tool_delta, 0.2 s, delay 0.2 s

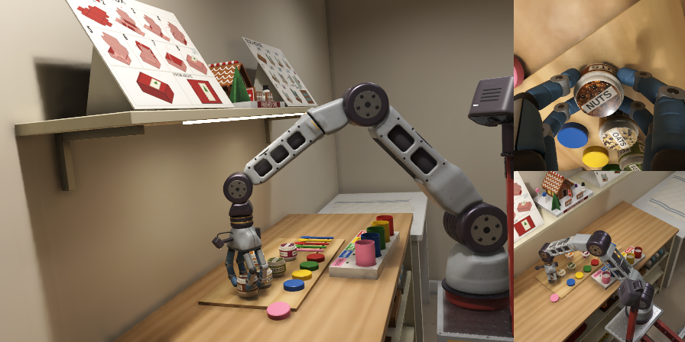R -63 418 1176, 0 100 -1, -62 1 78, 39, tips 19 -28 146, 18 27 146, -18 27 146, -18 -28 146. Base. Camera 467, -1 11 99, 100 9 0

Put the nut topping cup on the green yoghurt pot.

R466495441500500496486t500507498i500487497m500488497r500512497 B500500500
